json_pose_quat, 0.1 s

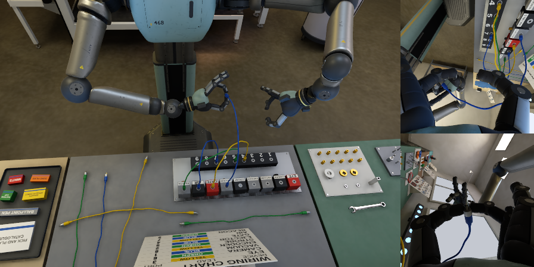R 321 203 344, -7 96 26, -48 -26 84, 6, tips 0 -13 127, 23 78 145, 0 11 129, -23 78 145. L 426 330 334, -25 -53 -81, 97 -14 -20, 32, tips 0 26 129, 23 -101 131, 0 -24 131, -23 -103 129. Base. Camera 979 -16 1049, -55 10 -83, 10 99 5
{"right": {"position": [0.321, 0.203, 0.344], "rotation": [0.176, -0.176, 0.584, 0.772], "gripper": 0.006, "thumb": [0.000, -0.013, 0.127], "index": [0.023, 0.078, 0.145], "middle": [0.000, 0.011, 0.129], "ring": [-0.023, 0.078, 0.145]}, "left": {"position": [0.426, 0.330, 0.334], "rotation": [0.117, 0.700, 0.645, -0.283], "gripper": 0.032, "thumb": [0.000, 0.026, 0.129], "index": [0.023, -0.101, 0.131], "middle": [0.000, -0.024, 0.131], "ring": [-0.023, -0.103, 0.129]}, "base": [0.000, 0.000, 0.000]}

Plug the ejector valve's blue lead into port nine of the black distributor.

{"right": {"position": [0.316, 0.216, 0.320], "rotation": [0.222, -0.229, 0.554, 0.769], "gripper": 0.000, "thumb": [0.000, 0.001, 0.118], "middle": [0.000, -0.013, 0.112]}, "left": {"position": [0.383, 0.331, 0.320], "rotation": [0.100, 0.699, 0.643, -0.296], "thumb": [0.000, 0.025, 0.129], "index": [0.023, -0.103, 0.129], "ring": [-0.023, -0.103, 0.130]}}
